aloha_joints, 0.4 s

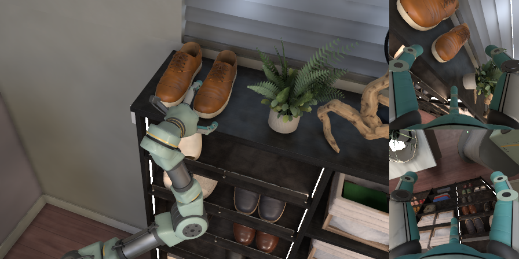R joints 159 37 -107 92 -98 153 85, 302 -218 1503, 0 0 -100, 0 100 0, 142, tips 0 -82 147, 71 41 147, -71 41 147. L joints 112 -10 14 88 60 142 -78, 478 374 1669, 68 66 -32, 22 23 95, 129, tips 0 72 146, 63 -36 147, -63 -37 147. Torso joints 492. Camera 118 -367 2396, 31 64 -70, 91 -41 3
[1.953, -0.173, 0.247, 1.536, 1.050, 2.478, -1.357, 0.90, 0.000, 0.072, 0.146, 0.063, -0.036, 0.147, -0.063, -0.037, 0.147, 2.782, 0.651, -1.869, 1.600, -1.706, 2.664, 1.479, 1.00, 0.000, -0.082, 0.147, 0.071, 0.041, 0.147, -0.071, 0.041, 0.147, 0.492]

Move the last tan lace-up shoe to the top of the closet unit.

[1.953, -0.170, 0.248, 1.536, 1.053, 2.477, -1.358, 0.90, 0.000, 0.072, 0.146, 0.063, -0.036, 0.146, -0.062, -0.036, 0.147, 2.782, 0.650, -1.870, 1.600, -1.706, 2.664, 1.479, 1.00, 0.000, -0.082, 0.147, 0.071, 0.041, 0.147, -0.071, 0.041, 0.147, 0.492]
